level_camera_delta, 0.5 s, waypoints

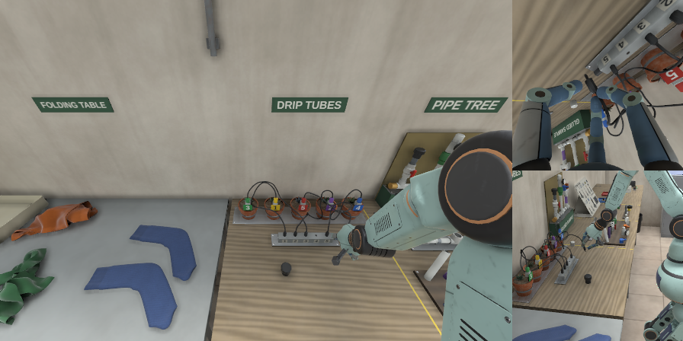R 326 615 430, 14 80 58, -25 -54 80, 19, tips 0 -34 147, 8 2 145, -9 2 146. Base. Camera 1550, 0 58 82, 100 0 0

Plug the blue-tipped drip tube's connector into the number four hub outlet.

R445516534529516524485t500500500i494499498m506499497 B500500500
